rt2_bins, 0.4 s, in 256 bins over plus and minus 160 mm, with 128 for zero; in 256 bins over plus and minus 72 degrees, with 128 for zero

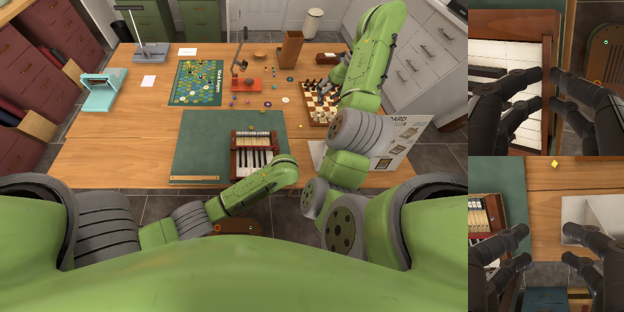R 581 -377 1103, 0 0 -100, 0 -100 0, 34, tips 18 -25 147, 18 25 147, -18 25 147, -18 -25 147. L 330 -154 879, 23 -1 -97, -97 1 -23, 2, tips 18 9 146, 18 -9 146, -18 -9 146, -18 9 146. Base. Head 0 63. Camera 97 -2 1560, 45 0 -89, 0 -100 0

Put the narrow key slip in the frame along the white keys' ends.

0 128 128 128 128 128 128 186 128 128 128 128 128 128 128 128 128 128 128 128 132 128 125 128 142 128 255 128 128 128 128 128 128 128 128 128 128 128 128 128 128 128 128 128
